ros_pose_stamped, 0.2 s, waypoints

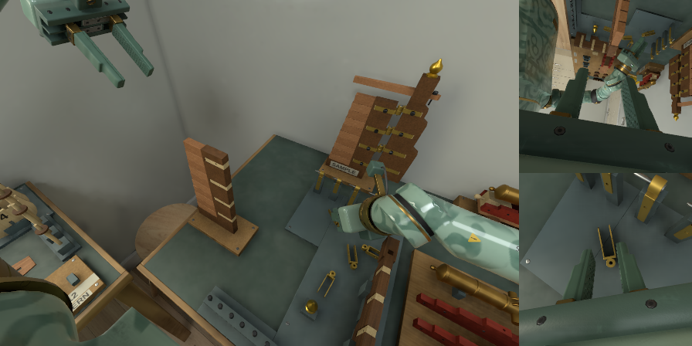R 534 9 44, 42 36 -83, 66 -75 1, 26. L 386 371 357, -5 -70 -71, 100 -7 0, 40. Base. Camera 181 39 486, 62 34 -71, 48 -88 0
right_pose: {position: {x: 0.5343, y: 0.0085, z: 0.0443}, orientation: {x: -0.895, y: -0.337, z: -0.274, w: 0.100}}
right_gripper: {position: 0.0262}
left_pose: {position: {x: 0.3861, y: 0.3706, z: 0.3575}, orientation: {x: 0.676, y: 0.632, z: -0.276, w: 0.258}}
left_gripper: {position: 0.0397}
base: {forward: 0.0000, left: 0.0000, turn_left: 0.000}

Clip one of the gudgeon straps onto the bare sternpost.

right_pose: {position: {x: 0.5353, y: 0.0067, z: 0.0179}, orientation: {x: -0.895, y: -0.337, z: -0.274, w: 0.100}}
left_pose: {position: {x: 0.3863, y: 0.3710, z: 0.3577}, orientation: {x: 0.675, y: 0.632, z: -0.277, w: 0.261}}
base: {forward: 0.0004, left: 0.0005, turn_left: 0.000}
